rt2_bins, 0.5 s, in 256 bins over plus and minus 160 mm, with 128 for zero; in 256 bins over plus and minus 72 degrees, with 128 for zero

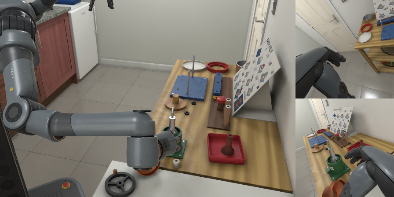R 355 -589 154, 2 73 -68, 100 -4 -1, 96, tips 17 -17 120, 30 111 121, 6 111 123, -18 111 118. L 525 303 375, 0 0 -100, -100 0 0, 96, tips 17 13 122, 29 -106 123, 6 -107 125, -18 -107 121. Camera 27 -1182 705, 40 77 -50, 88 -47 -1

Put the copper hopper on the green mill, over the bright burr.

0 125 130 87 142 126 132 0 128 128 128 128 128 128 128 128 128 128 128 128 128 128 128 128 128 128 0 128 128 128 128 128 128 128 128 128 128 128 128
